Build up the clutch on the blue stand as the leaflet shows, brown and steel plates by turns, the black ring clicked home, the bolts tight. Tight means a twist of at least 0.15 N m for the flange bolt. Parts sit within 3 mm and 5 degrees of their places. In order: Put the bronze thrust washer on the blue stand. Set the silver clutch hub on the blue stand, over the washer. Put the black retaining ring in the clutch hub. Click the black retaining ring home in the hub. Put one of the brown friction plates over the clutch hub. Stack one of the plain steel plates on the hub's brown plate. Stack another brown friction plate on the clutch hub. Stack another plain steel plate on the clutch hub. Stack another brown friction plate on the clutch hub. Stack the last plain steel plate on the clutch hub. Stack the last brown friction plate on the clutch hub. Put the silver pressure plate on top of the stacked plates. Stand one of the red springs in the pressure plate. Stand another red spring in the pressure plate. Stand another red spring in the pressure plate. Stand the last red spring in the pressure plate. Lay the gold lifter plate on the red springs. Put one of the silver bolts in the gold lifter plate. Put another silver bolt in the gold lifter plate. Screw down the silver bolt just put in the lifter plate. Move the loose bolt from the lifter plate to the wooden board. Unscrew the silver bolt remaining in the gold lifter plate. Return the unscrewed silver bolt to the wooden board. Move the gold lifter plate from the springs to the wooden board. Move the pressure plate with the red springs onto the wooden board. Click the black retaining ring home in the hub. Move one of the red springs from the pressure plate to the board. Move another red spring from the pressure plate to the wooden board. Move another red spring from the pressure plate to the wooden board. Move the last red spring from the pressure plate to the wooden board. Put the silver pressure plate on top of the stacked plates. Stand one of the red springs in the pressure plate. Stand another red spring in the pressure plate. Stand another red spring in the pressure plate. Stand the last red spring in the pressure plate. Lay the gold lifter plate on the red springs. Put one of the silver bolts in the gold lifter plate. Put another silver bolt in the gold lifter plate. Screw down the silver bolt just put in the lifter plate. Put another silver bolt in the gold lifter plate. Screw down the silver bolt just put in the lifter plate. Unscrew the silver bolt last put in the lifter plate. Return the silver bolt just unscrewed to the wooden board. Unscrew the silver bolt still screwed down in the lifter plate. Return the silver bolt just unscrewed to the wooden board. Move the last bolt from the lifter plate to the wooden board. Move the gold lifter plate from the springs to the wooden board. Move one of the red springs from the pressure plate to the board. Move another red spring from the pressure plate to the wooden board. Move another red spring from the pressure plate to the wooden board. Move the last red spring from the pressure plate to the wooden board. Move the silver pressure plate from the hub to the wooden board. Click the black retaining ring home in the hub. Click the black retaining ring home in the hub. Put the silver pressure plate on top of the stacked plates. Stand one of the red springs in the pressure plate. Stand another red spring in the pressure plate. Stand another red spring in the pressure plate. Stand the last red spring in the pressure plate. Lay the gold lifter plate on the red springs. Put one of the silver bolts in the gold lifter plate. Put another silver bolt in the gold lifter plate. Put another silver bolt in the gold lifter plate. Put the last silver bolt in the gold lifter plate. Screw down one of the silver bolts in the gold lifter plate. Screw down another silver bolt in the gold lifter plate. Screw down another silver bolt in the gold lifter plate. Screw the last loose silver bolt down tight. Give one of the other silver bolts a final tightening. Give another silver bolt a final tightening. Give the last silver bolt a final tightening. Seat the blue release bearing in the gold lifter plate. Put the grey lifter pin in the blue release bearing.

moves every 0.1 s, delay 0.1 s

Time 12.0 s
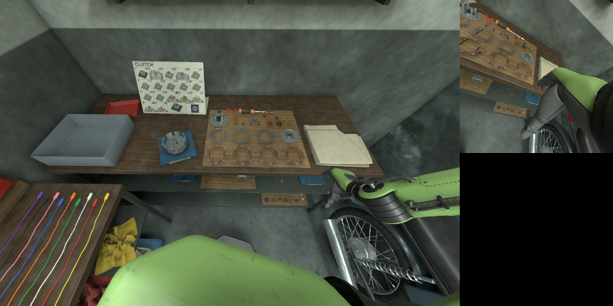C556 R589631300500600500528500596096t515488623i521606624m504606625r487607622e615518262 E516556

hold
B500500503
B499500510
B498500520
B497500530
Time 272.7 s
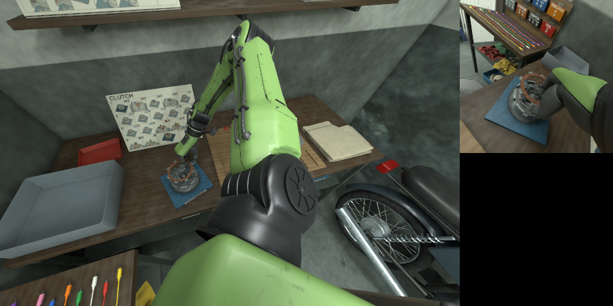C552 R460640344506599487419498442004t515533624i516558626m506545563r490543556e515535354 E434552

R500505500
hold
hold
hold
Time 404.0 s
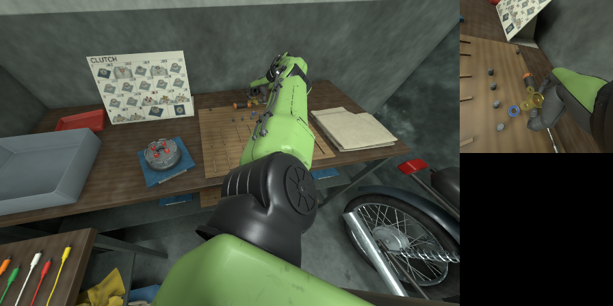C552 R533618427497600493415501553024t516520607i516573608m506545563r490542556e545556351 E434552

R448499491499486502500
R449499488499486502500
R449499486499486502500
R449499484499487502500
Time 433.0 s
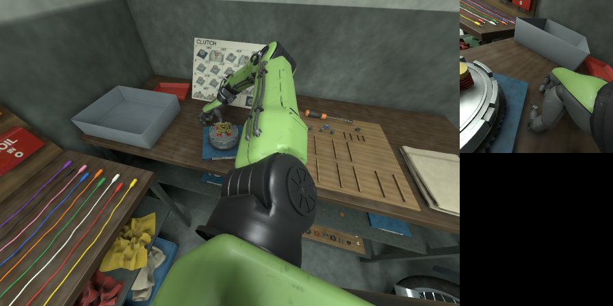C552 R479632396497597476401500512029t516517607i516578608m506543575r490540566e532545354 E434552

R497500503501503500500
hold
R499500501500501500500
hold
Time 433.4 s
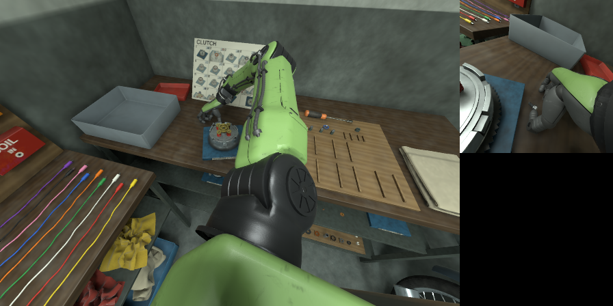C552 R478632397497597477401500516029t516517607i516578608m506543575r490540566e531545354 E434552

hold
hold
hold
hold
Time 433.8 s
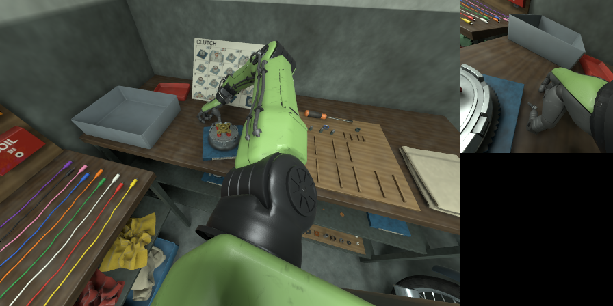C552 R478632397497597477401501517029t516517607i516578608m506543575r490540566e531545354 E434552

R500497500e501497500
R500491500e501491500
R500485500e501485500
R500484499e501483500
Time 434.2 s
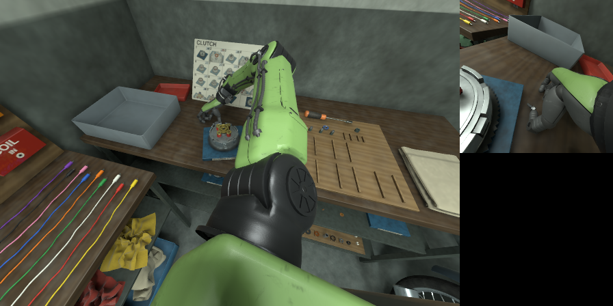C552 R478632397497597477401501517029t516517607i516578608m506543575r490540566e531545354 E434552

R500488499e501487500
hold
hold
hold
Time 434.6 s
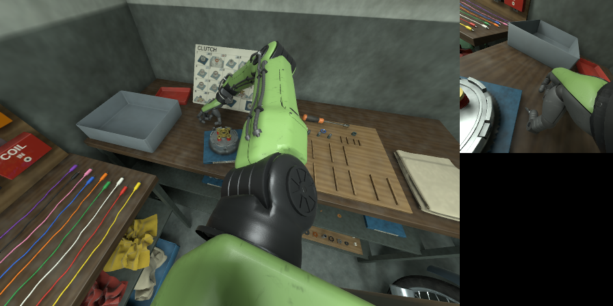C552 R478632397497597477401501517029t516517607i516578608m506543575r490540566e531545354 E434552

hold
hold
R501499500498503501500t501508499i501493500
R503498500496506502500t501508500i501495500
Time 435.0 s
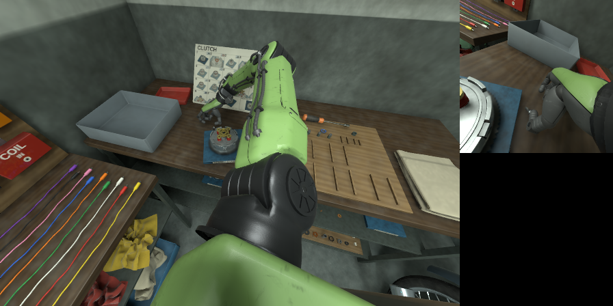C552 R478632397497597477401501517029t516517607i516578608m506543575r490540566e531545354 E434552

R504499500493509503500t500504499i500497499m501500498r500500499
R505499500492511503500t500499500i500497500m501500500r500500501
R505499500491512503500t500499500i500495501
R505500500490513503500t500501500i500496501m500500501r500500501
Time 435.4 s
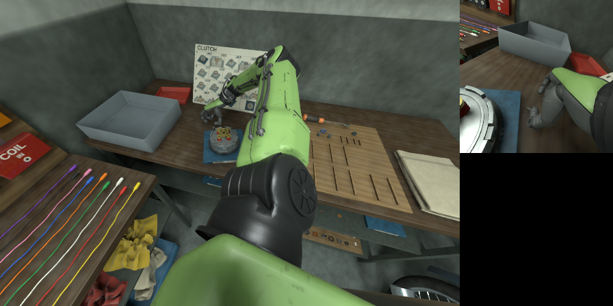C552 R480631397489594468405499531020t517522606i517572607m507543574r490540566e535547354 E434552

R505500499491512503500t500504500i500495500
R505500500492510502500t500504500
R503500500494507501500t500504500i500498500
R502500500495505501500t500501500i500499500
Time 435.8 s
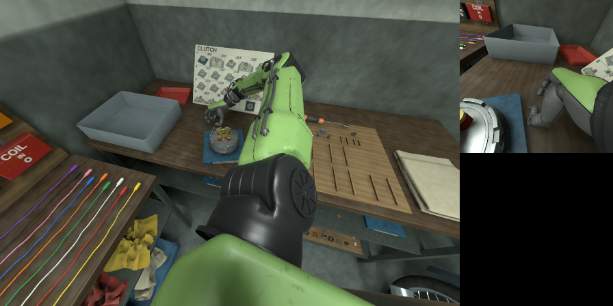C552 R482632397479589459412501547014t517526607i517566608m506543574r490540567e539550353 E434552

R501500500497503501500t500501499i500497499m500500499r500500499
R501500500498502501500t501501500i500500499m499500500
R500500500
Ri500501500
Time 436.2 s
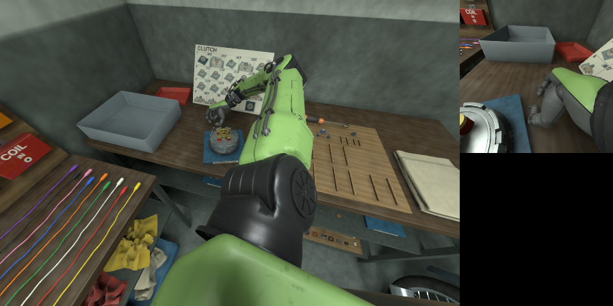C552 R482632397476587456414502551012t517527606i518565607m506543574r490540566e540552352 E434552

hold
Rm501500500
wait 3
R500508500502501499500
R501514501504502499500
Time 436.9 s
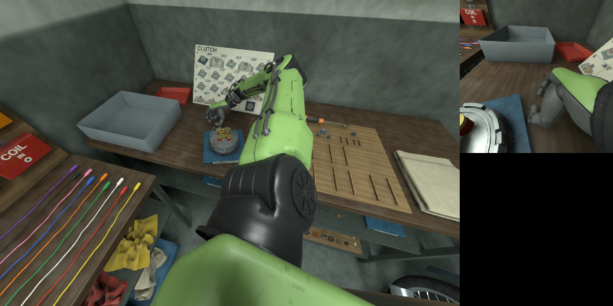C552 R482632397476587457414502551012t518528607i518566607m507543574r490540566e540552352 E434552

R501515500504502499500
R500512500504502499500
R500508500503502499500
R500505500502502499500
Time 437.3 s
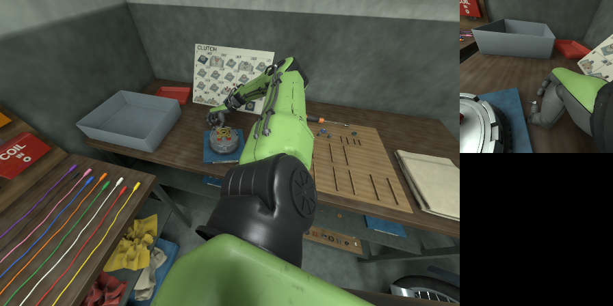C552 R482637397476590463416500554012t518528607i518566607m507543574r490540566e542553352 E434552

R500503500
hold
hold
Rt500504500i500496501
Rt500505500
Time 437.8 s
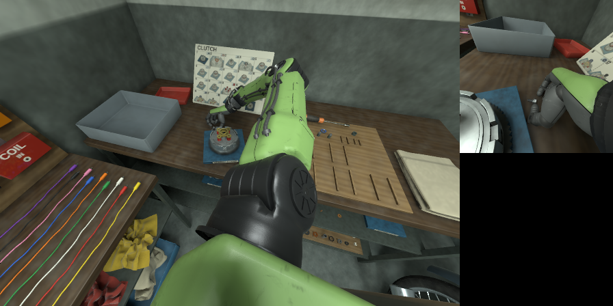C552 R482639397476590464416500555012t518528607i518566607m507543574r490540566e542553352 E434552

Ri501495500
Ri501494500
hold
Rt500502500i501495500
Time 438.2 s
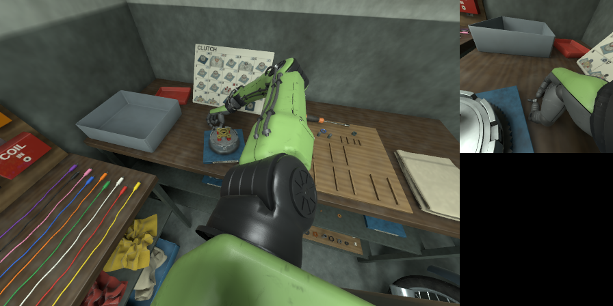C552 R482639397476590464416500555004t518533607i518560608m507543574r490540566e542553352 E434552

Rt500502500i501495500
Rt500503500i500495500
Rt500500499i500498499
Rt500503497i500497497m500500497r500500498
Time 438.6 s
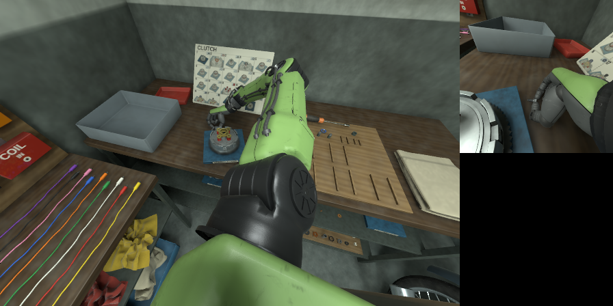C552 R482639397476590464416500555001t518533607i519556609m507543574r490540566e542553352 E434552

Rt501504496i501496496r500500497
Rt501506497i501495497m500500497
Rt500503499i501495498m500500497r500500497
Rt499502499i500496498m500500497r500500497
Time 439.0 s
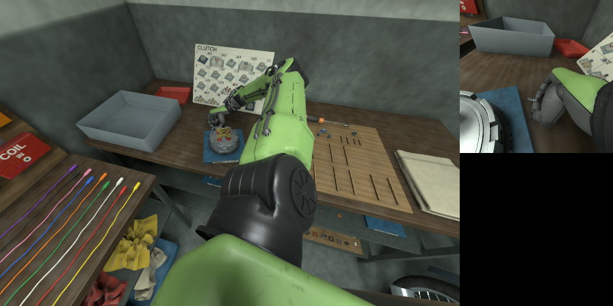C552 R482639397476590464416500555001t518534606i519556608m507543571r490540563e542553352 E434552

Rm500500497
Ri501496498r500501499
hold
hold
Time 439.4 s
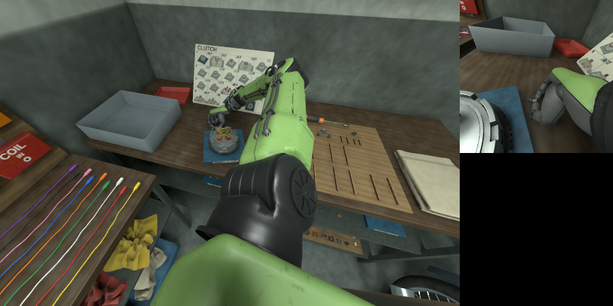C552 R482639397476590464416500555001t518534607i518556608m507544568r490541560e542553352 E434552

hold
hold
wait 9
R500497499e500497500
R500490499e500490500
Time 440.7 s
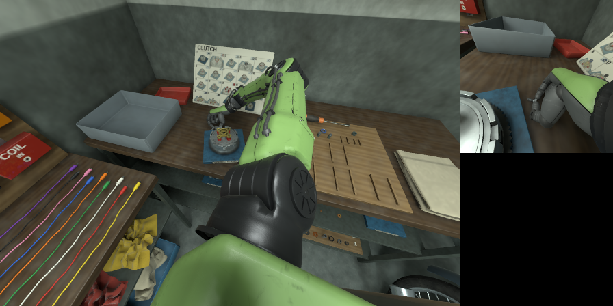C552 R482639397476590464416500555001t518534607i519556608m507543568r490541560e542553352 E434552

R500483499e500483500
R500479499e500479500
R500479499e500480500
R500485499e500485500
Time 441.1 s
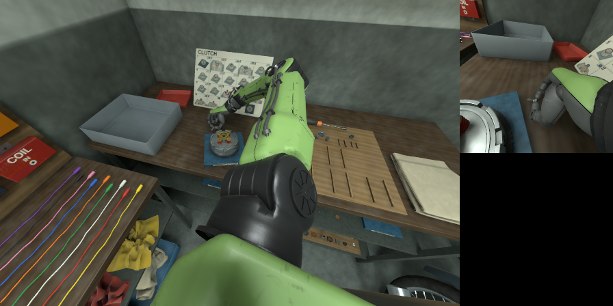C552 R482639397476590464416500555001t518534607i519556609m507543568r490541560e542553352 E434552

hold
hold
hold
hold
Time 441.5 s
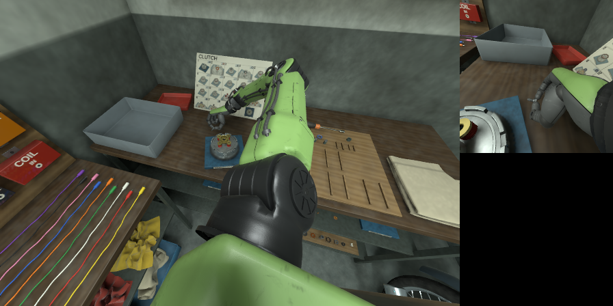C552 R482639397476590464416500555001t518534607i519556609m507543568r490541560e542553352 E434552

hold
hold
R500496500e500496500
R500490500e500490500
R500483500e500484500
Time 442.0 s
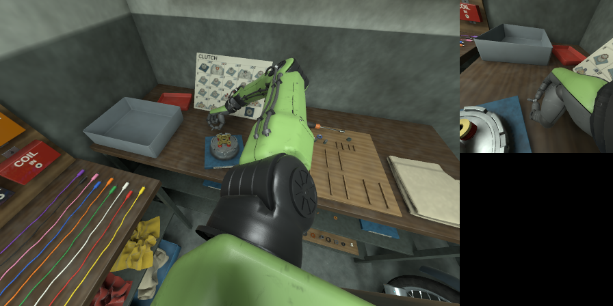C552 R482639397476590464416500555001t518534607i519556609m507543568r490541560e542553352 E434552

R500478499e500480500
R500474499e499477500
R500471499e498476501
R500474499e499477500
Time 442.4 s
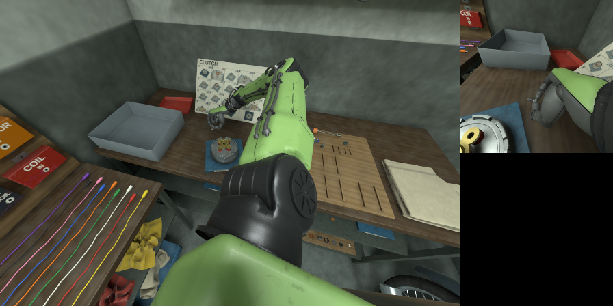C552 R482638397476590464416500554001t518534607i519556609m507543568r490541560e542553352 E434552

R500476499e500478500
R501477498e500478500
R501476499e500478500
R501476499e500478500
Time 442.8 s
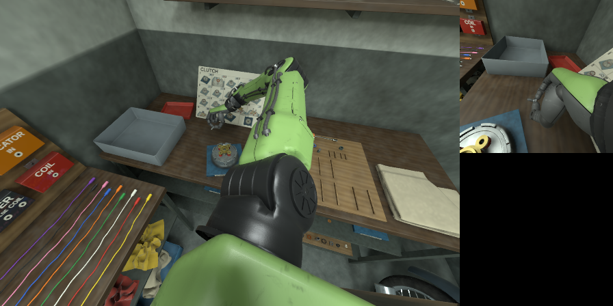C552 R482638397476590463416500554001t518534607i519556609m507543568r490541560e542553352 E434552

R500476498e500478500
R500476498e500478500
R500477498e500478500
R501476499e500478500
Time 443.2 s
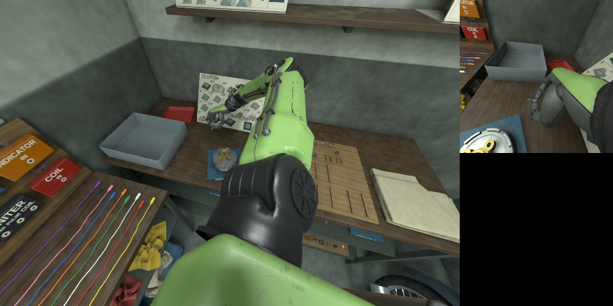C552 R482638397476590463416500554001t518534607i519556609m507543568r490541560e542553352 E434552

R501476499e500478500
R500478499e500478500
R500483498e502480499
R500489498e502487499
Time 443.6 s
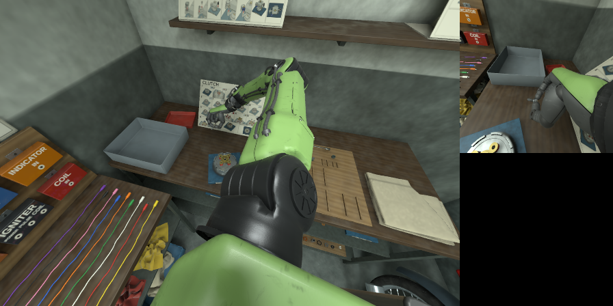C552 R482638397476590463416500554001t518534607i519556609m507543568r490541560e542553352 E434552

R500495499
hold
hold
hold
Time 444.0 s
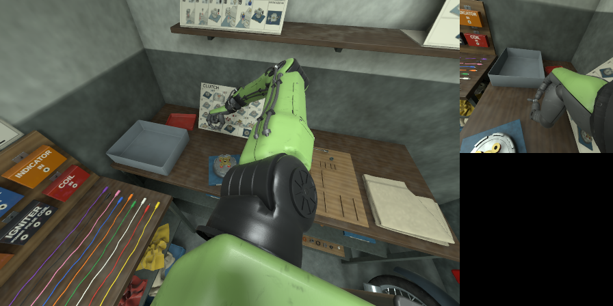C552 R482639397476590464416500555001t518534607i519556609m507543568r490541560e542553352 E434552

hold
R509507502502501498500
R518516505503503495500
R528523507504505492500
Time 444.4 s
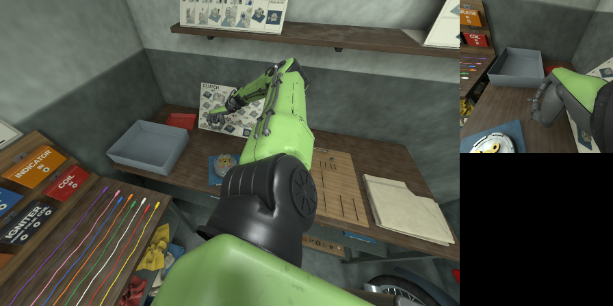C552 R484640397477591465416500555001t518534607i519556609m507543568r490541560e542554352 E434552

R535527508505505490500
R539529508506506488500
R540529507506507488500
R541529505507507488500
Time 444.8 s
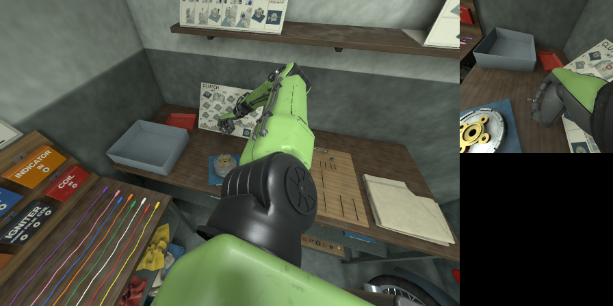C552 R498651401488595473422508562001t518534607i519556609m507543568r490541560e544556351 E434552

R542528504508507487500i501495497r500500499
R543526504509507487500t500503499i501494497m500501499
R545524503510508488500i501494496m500501498r500501498
R545522501510508488500i501494497m500500497r500501498
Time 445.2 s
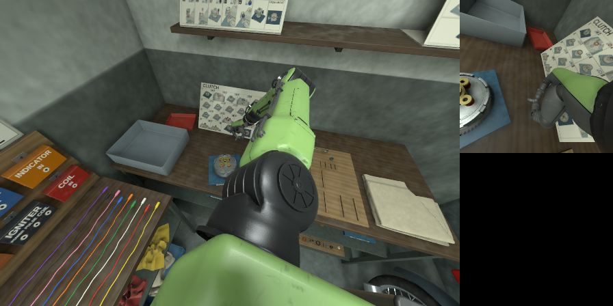C552 R517664403503599485431513571001t517534607i519556608m507544567r490541560e548559349 E434552

R546520499511508488500t501504498m500500498
R546517498511508488500t501505498i501494497m500500498r500501498
R545514497512508488500t501504498i501496497r500500499
R543512496512508488500t500503498m499500500
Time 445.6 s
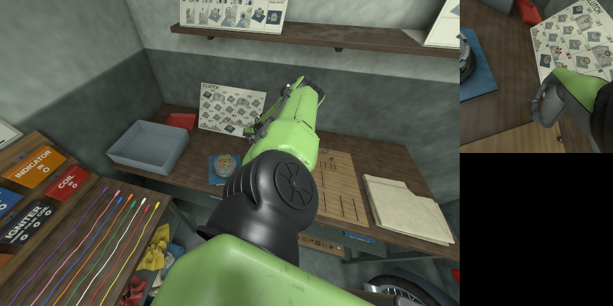C552 R538673404519598499443512581001t518533607i519555608m507544565r490543557e555562346 E434552

R542509494511508488500i501497498m500500502r500499502
R540506493510509487500m500500503
R540503492509509487500r500499503
R540501489509509486500t500502499i500496498m500500502
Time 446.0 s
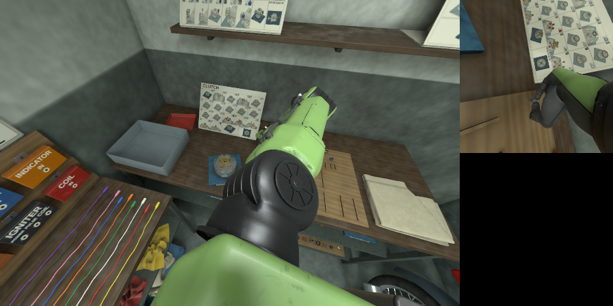C552 R557677402538592511455507589001t518533607i519556608m507544566r490542558e563567340 E434552

R539500486509509486500
R539499483508510487500
R539499481507510487500
R536501482506510487500
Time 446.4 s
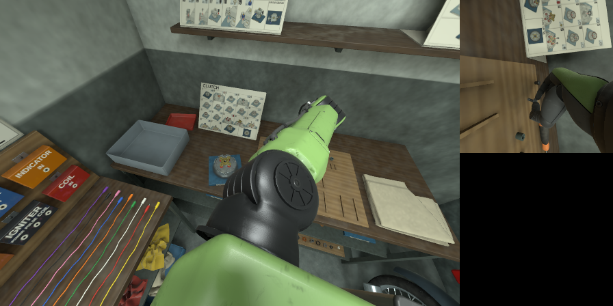C552 R575677397557581515470503595001t518533607i519556608m507544568r490541560e568571335 E434552

R529503484504509489500
R521504488503507492500
R513504492502506494500
R507503495501504496500
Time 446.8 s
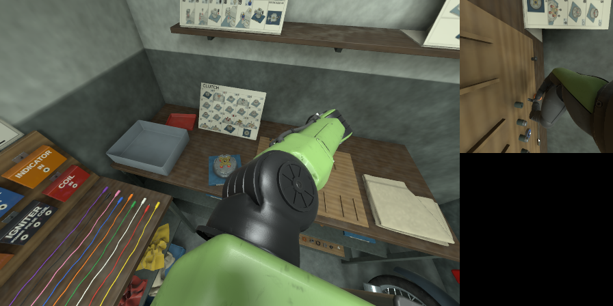C552 R589677390571570512483501599001t518533607i519556608m507544568r490541560e573577329 E434552

R504502497500502498500
R502501499
hold
hold
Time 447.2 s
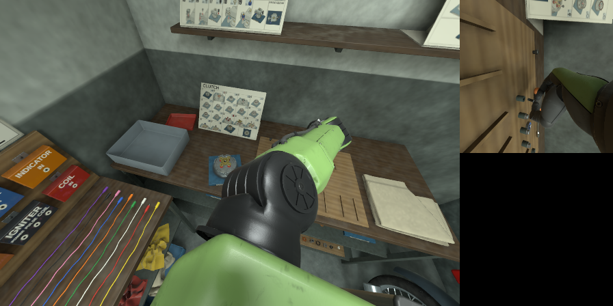C552 R591678389574567510487500599001t518533607i519556608m507544568r490541560e574580326 E434552

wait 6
R500500501
hold
hold
hold
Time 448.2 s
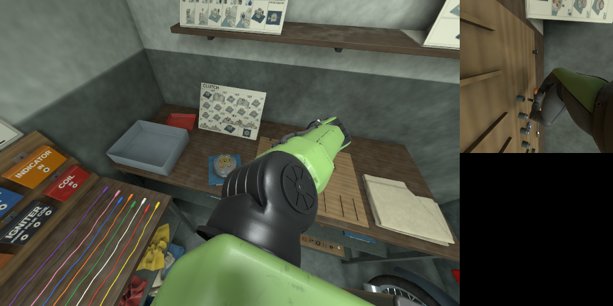C552 R591678389574567510487500599001t518533607i519556608m507544568r490541560e574581326 E434552

R499500499
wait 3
R499500500
hold
R500502500e500502500
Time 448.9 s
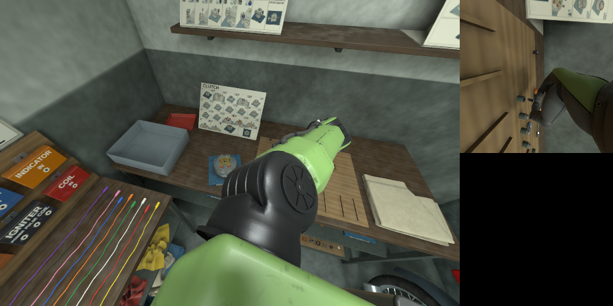C552 R591678389574567510487501599001t518533607i519556608m507544568r490541560e574581326 E434552

R500503499e500504501
R500504499e500504500
R500503500e500504501
R500503500e500504501
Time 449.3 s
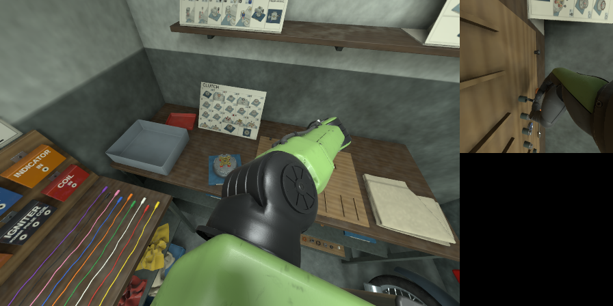C552 R591678389574567509487501599001t518533607i519556608m507544568r490541560e574581326 E434552

R500502500e500503501
R500501500e500502501
hold
hold
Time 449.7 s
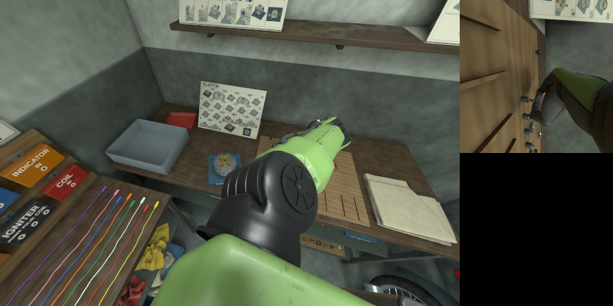C552 R591678389574567510487500599001t518533607i519556608m507544568r490541560e574580326 E434552

hold
R499500500
R499501500
R499501500
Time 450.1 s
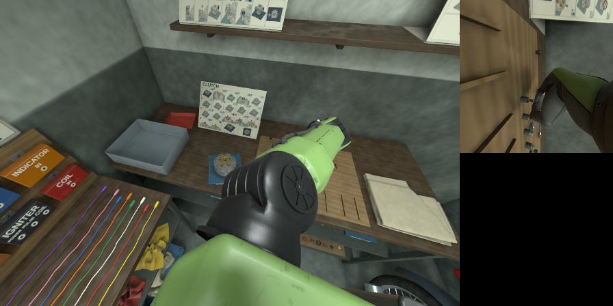C552 R591678389574567510487500599001t517533607i519556608m507544568r490541560e574580326 E434552

R499501501
R499501501500501500500
R499502500
R499502500
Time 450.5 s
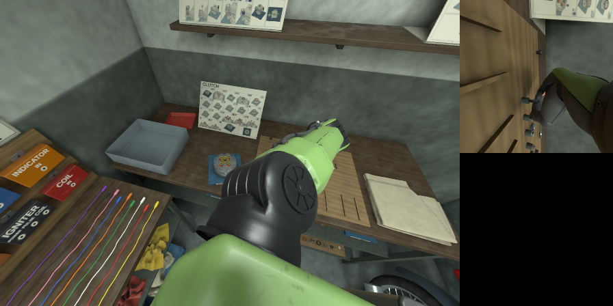C552 R590679389574567509487500599001t517533607i519555608m507544568r490541560e574582326 E434552

hold
R500501500t500503498i500497499
R500502500500501500500
R500502500
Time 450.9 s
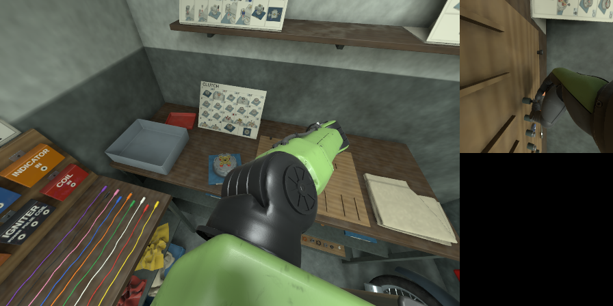C552 R590680389574567509488501599001t517533607i519555608m507544568r490541560e573583325 E434552

R500502500
hold
hold
hold
Rt500501499i500499499
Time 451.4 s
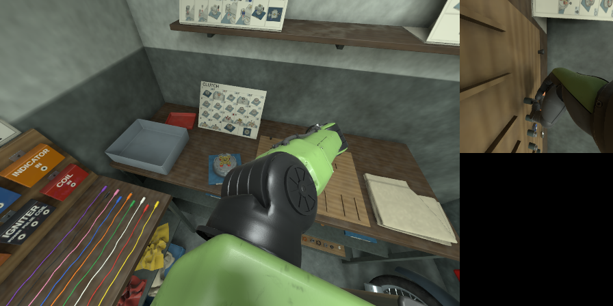C552 R590680389574567508489501599001t517533607i519555609m507544568r490541560e573584325 E434552

Rt500499500i500501500
Rt500498500i500502500
Rt500496500i500503500
Rt500493501i499510500m500500502r500500502
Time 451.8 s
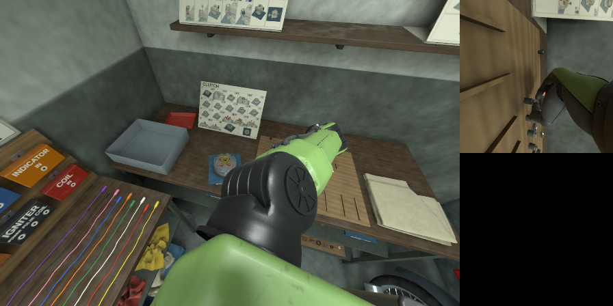C552 R590680389574567508489501599003t517532607i519557609m507544568r490541560e573584325 E434552

Rt500497500i499508500m500499503r500499504
Ri499506499m500499505r500499504
Rt500501499r500499503
Rm500500503r500500502
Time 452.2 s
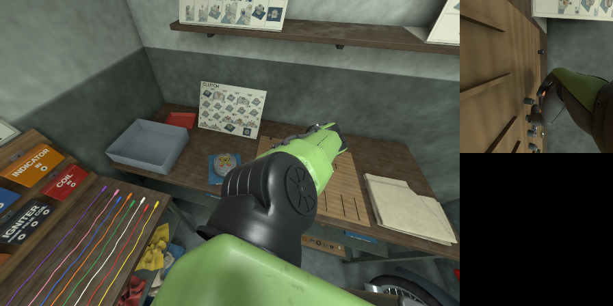C552 R590680389574567508489501599011t517528607i518565608m507543572r490540564e573584325 E434552

hold
Rr500500501
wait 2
R500496500
R500491500501499500500t500499500
R499491499502500500500
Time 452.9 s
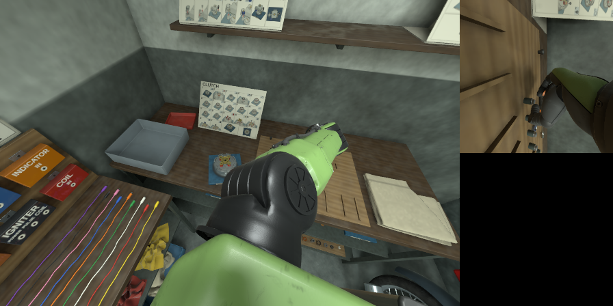C552 R590680389574567508488500599011t517528606i517566608m507543574r490540566e573583325 E434552

R497494498503502500500
R494500498503502504500
R491504498502501509500
R492500507499497511500
